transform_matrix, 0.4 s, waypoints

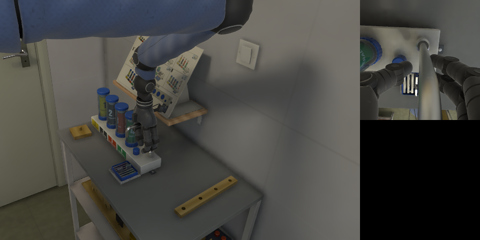R 755 -263 112, 2 -1 -100, -51 -86 0, 23, tips 0 -24 177, 15 22 178, -15 23 178. Base. Camera -124 -708 814, 81 28 -51, 37 -92 8
matrix: 0.862 -0.507 0.018 0.755 -0.507 -0.862 -0.007 -0.263 0.019 -0.003 -1.000 0.112; gripper: 0.023; thumb: 0.000 -0.024 0.177; index: 0.015 0.022 0.178; middle: -0.015 0.023 0.178
base: 0.000 0.000 0.000

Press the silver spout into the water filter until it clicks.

matrix: 0.862 -0.507 0.005 0.755 -0.507 -0.862 -0.002 -0.265 0.005 -0.001 -1.000 0.096; index: 0.015 0.023 0.178
